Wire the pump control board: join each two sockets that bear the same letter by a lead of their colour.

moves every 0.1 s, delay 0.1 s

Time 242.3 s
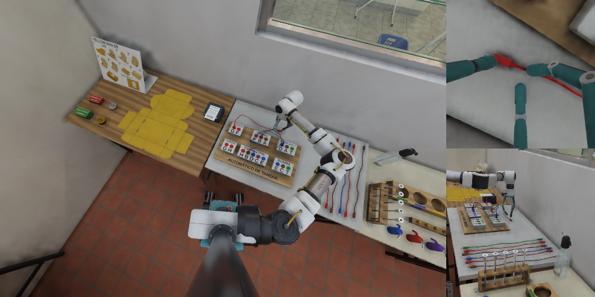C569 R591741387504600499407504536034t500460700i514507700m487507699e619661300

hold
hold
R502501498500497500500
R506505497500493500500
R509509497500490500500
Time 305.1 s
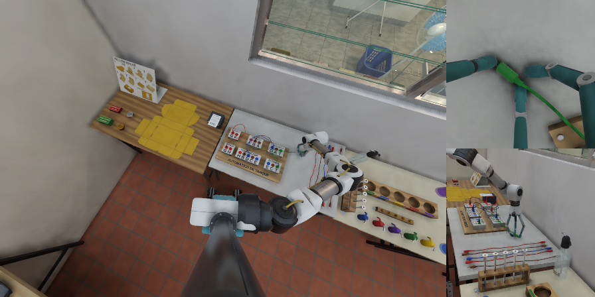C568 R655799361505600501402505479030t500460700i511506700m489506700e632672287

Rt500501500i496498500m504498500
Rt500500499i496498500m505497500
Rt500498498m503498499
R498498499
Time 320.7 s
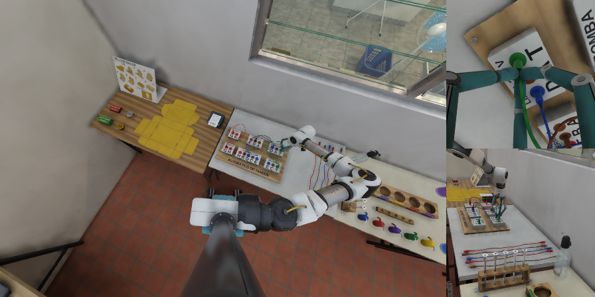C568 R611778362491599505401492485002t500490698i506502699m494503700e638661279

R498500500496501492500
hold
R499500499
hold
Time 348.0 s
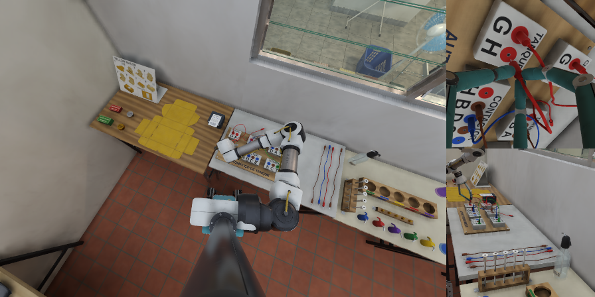C568 R512775365518591536533460585006t500486700i506504699m494503699e581668337

R498503500498500501500
R498503500498500501500
R499503500
R499504500
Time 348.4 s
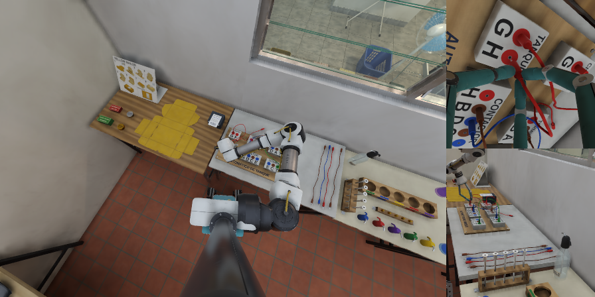C568 R512777365517592534533462586006t500486700i506504699m494503699e581668337

R499504500
R500504500
R501503500
R501503500
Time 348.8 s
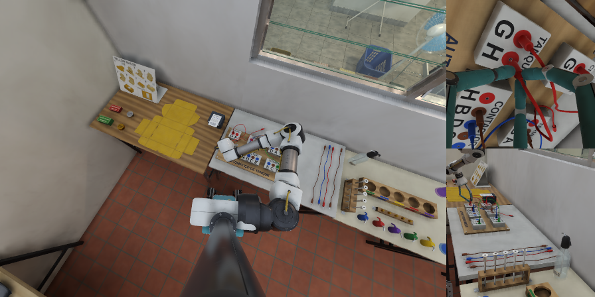C568 R512778365517593534533462586006t500486700i506504699m494503699e581669337

R500502500
R499502499
R499501499
hold
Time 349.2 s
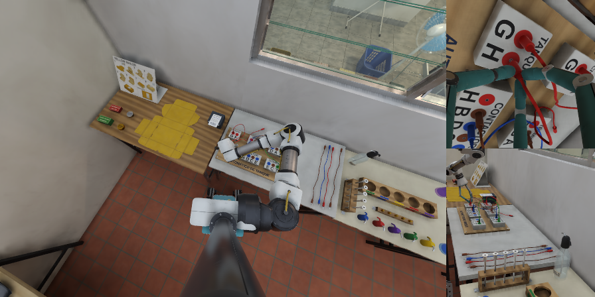C568 R513780365517593534533462586006t500486700i506504699m494503699e581670336

R499500499
hold
hold
R500498500494500503500t500504500i498494499m501500501e506493499
R500497502488500506500i498494498
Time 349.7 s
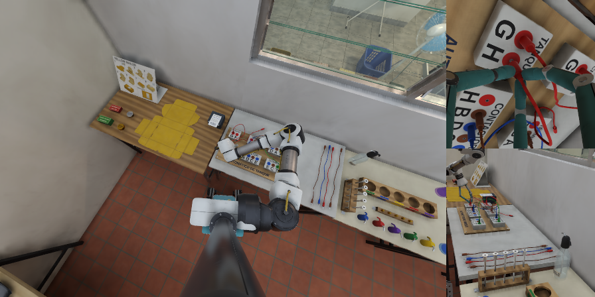C568 R513780365517592534533462586006t500486700i506504699m494503699e581670336

R501496503484500508500t500505500m503499501
R501497503483500509500t500507498m503498500
R500497503483500509500t500508497m503497499
R500497503484501508500m502496498
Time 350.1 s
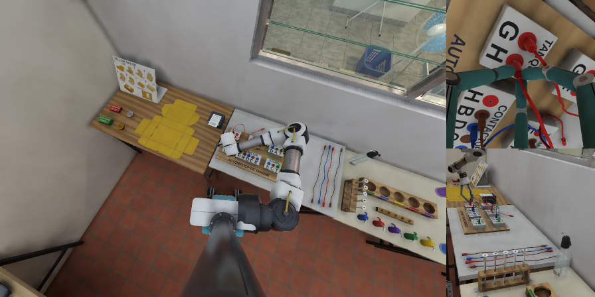C568 R513779365510597520535478591006t500486701i506504699m495504700e585667335

R499498503486501507500
R499498502489501506500
R500498501493500504500t500501500m499500500
Rt500502499
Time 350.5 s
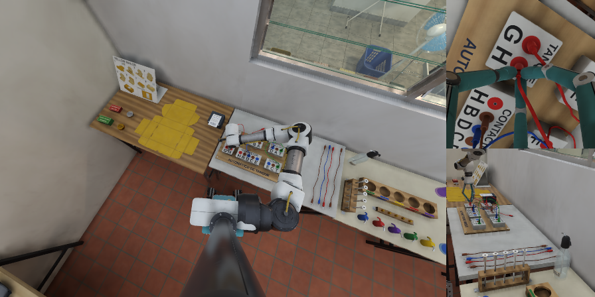C568 R512779365502600503537496593004t500488700i507502699m495503699e588665335

Rt500504499i497495498m498500500
Rt500506499
R499499499
Rm500500501
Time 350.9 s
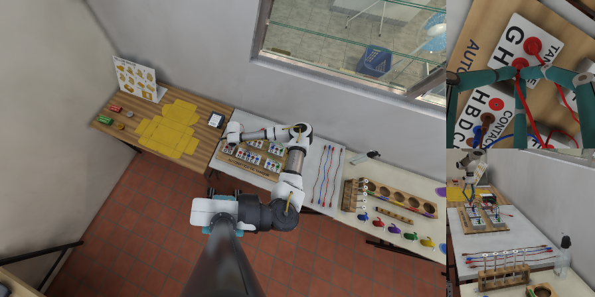C568 R512779365500600500537500593005t500488700i506502698m494503699e588665334

hold
Rt500507498m502500500
Rm503499499
Rt500508497
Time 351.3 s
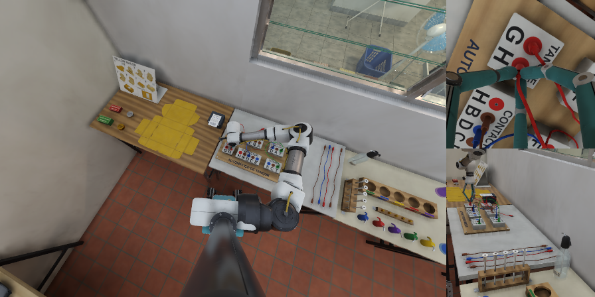C568 R512779365500600500537500593004t500489700i507502698m494504700e588665334

Rt500508497m503498498
Rm503497498
Ri497494498m502496499
hold
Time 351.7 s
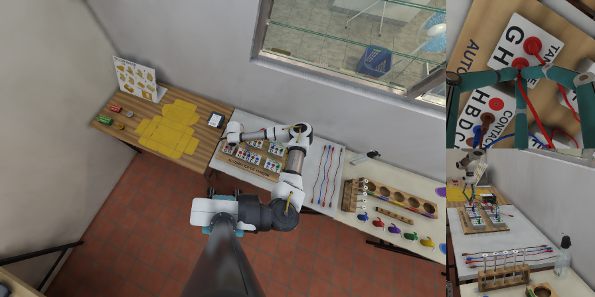C568 R512779365500600500537500593003t500490700i507503698m495504699e588665334

hold
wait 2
Rt500505499m499499500
hold
Rm498498501
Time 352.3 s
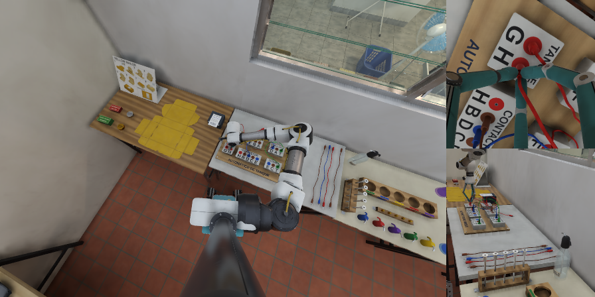C568 R512779365500600500537500593003t500490700i507502698m495504699e588665334

Rt500506498
Rt500507498m499497501
Rt500508497m500497500
hold
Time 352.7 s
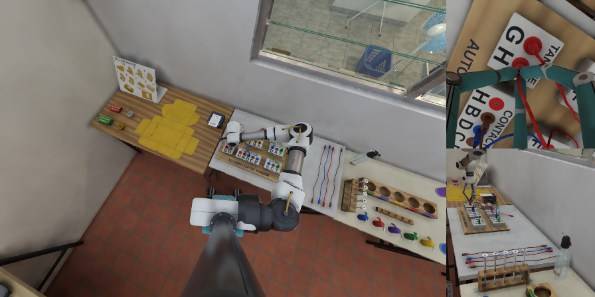C568 R512779365500600500537500593004t500490700i508501698m493503700e588665334

hold
hold
hold
hold
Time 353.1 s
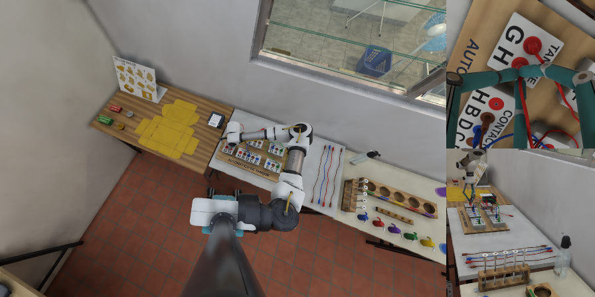C568 R512779365500600500537500593004t500492699i508500698m492504701e588665334

R498502498e498499501
R497505498e497502501
R498508498t500504499
R499509498t500503500m502497499
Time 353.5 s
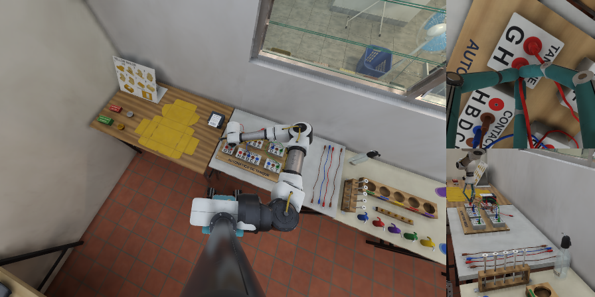C568 R512779365500600501537499593004t500493699i508500698m491504701e588664335

R500510497t500503501i497496499
R500511497
R500513497t500504500m502497500
R500515497
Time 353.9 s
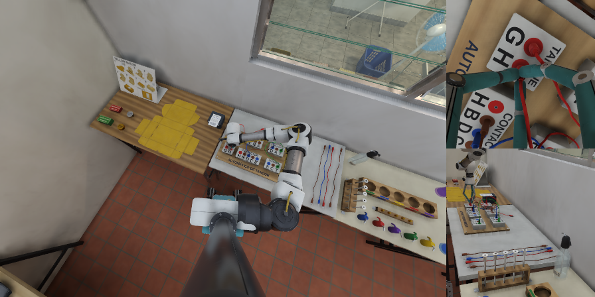C568 R512781365500600501537499593004t500493700i508500698m491504700e588666335

hold
R501510497
R500505498499500499500
R500500499
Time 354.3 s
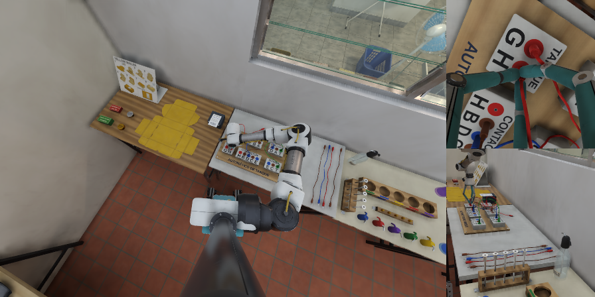C568 R512782366500600501537499593004t500493700i508500698m491505700e588667336

R500499499
hold
Rt500503499
hold
